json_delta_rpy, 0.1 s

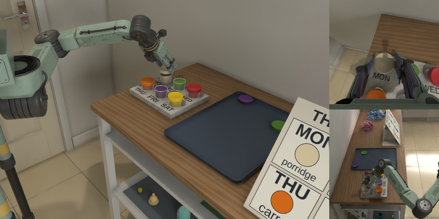R 763 223 93, 53 31 -79, 51 -86 0, 55. Base. Camera 293 -852 629, 33 77 -54, 92 -40 0

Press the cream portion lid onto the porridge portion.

{"arm": {"position": {"x": -0.3, "y": -0.9, "z": -6.0}, "grip": 0.36}}
